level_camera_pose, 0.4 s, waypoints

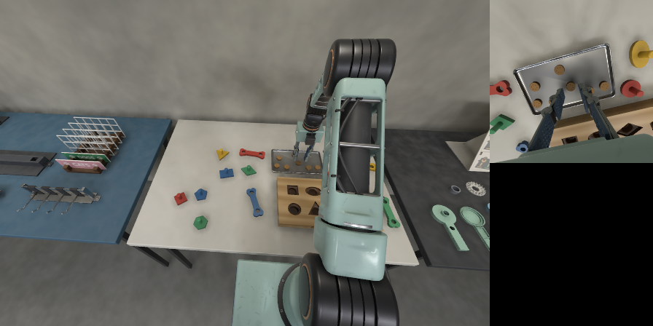R 255 692 575, 1 100 -1, 100 -1 -7, 36. Base. Camera 750, 0 79 61, 100 0 0
R564673394501600499600499493036 B500500500

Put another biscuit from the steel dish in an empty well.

R564680394501600500600499493034
